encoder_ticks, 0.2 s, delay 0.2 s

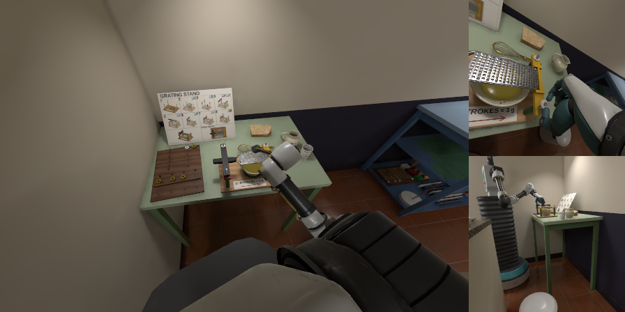R joints -8 29 127 -2 -97 57, 360 -390 989, -1 0 -100, 68 -74 0, 7, tips 16 31 106, 18 61 108, 6 45 65, -10 42 58, -22 41 52. Torso joints 448. Base. Head -26 49. Camera 60 -39 1548, 59 -28 -75, -43 -90 0
1961,2383,3495,2029,946,2694,7,16,31,106,18,61,108,6,45,65,-10,42,58,-22,41,52,448,0,0,2048,1755,2601

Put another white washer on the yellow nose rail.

1965,2376,3494,2024,945,2689,5,16,31,105,18,58,107,6,44,65,-10,41,59,-21,41,52,448,0,0,2048,1755,2601
